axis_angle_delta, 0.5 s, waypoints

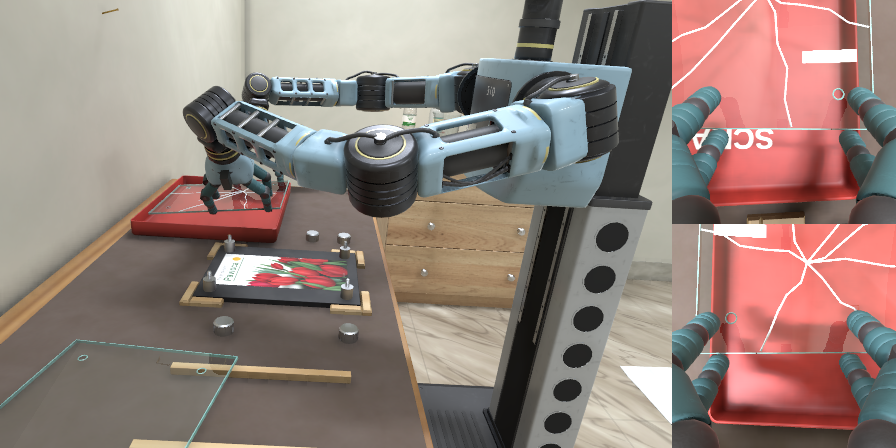R 567 -194 829, -10 57 -82, 99 0 -11, 89, tips 18 -53 131, 19 53 131, -19 53 131, -19 -53 131. L 568 -2 829, -9 -57 -82, -99 0 11, 89, tips 19 53 131, 19 -53 131, -19 -53 131, -19 53 132. Base. Camera 404 869 1118, -3 -94 -35, -100 0 7

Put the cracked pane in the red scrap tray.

right position: 0.7 0.9 -1.4; rotation: 0.35 -0.94 -0.05 2.3; gripper: 9.0; thumb: 0.0 0.0 0.0; index: 0.0 0.0 0.0; middle: 0.0 0.0 0.0; ring: 0.0 0.1 0.1
left position: 0.6 -0.9 -1.4; rotation: -0.59 -0.81 0.00 2.1; gripper: 8.9; thumb: 0.0 0.0 0.0; index: 0.0 0.0 0.0; middle: 0.0 0.2 0.1; ring: 0.0 -0.4 0.0
base: 0.0 0.0 0.0
